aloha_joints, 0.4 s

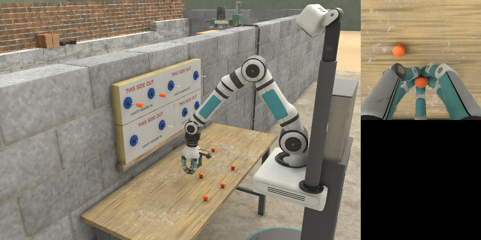R joints -11 25 117 -1 33 -24, 535 93 54, 7 0 -100, 81 58 6, 13, tips 0 -13 146, 13 -5 146, 9 12 146, -9 12 146, -13 -4 145. Torso joints 454. Base. Camera -205 1345 882, 50 -79 -35, -85 -53 -2
[-0.196, 0.445, 2.040, -0.016, 0.584, -0.415, 0.08, 0.000, -0.013, 0.146, 0.013, -0.005, 0.146, 0.009, 0.012, 0.146, -0.009, 0.012, 0.146, -0.013, -0.004, 0.145, 0.454, 0.000, 0.000, 0.000]

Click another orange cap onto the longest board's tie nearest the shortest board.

[-0.131, 0.237, 2.177, -0.098, 0.371, -0.409, 0.00, 0.000, -0.005, 0.141, 0.001, -0.001, 0.140, 0.001, 0.002, 0.139, -0.001, 0.001, 0.139, -0.002, -0.002, 0.139, 0.453, 0.000, 0.000, 0.000]
